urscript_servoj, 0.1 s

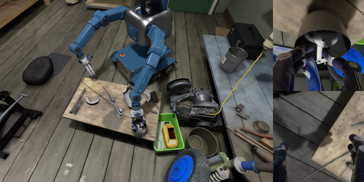R joints 110 -19 46 18 -75 -67, 605 -15 335, -26 13 -96, 22 97 7, 126, tips 0 -75 146, 12 74 147, -12 74 147. L joints 121 44 70 -75 -32 -7, 576 654 302, 21 48 -85, -91 42 2, 17, tips 0 17 145, 12 -18 147, -12 -17 147. Torso joints 152. Camera 842 941 1253, -37 -46 -80, -81 59 3
servoj([1.9143, -0.3241, 0.7977, 0.3122, -1.3133, -1.1778]) # right
rq_move(0) # right
set_thumb([0.000, -0.075, 0.146]) # right
set_index([0.012, 0.074, 0.147]) # right
set_middle([-0.012, 0.074, 0.147]) # right
servoj([2.1120, 0.7620, 1.2252, -1.3038, -0.5667, -0.1275]) # left
rq_move(221) # left
set_thumb([0.000, 0.017, 0.145]) # left
set_index([0.012, -0.018, 0.147]) # left
set_middle([-0.012, -0.017, 0.147]) # left
set_torso([0.152])

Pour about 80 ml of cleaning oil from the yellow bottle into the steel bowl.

servoj([2.1716, 0.7751, 1.2807, -1.3607, -0.5981, -0.0898]) # left
set_middle([-0.012, -0.016, 0.147]) # left
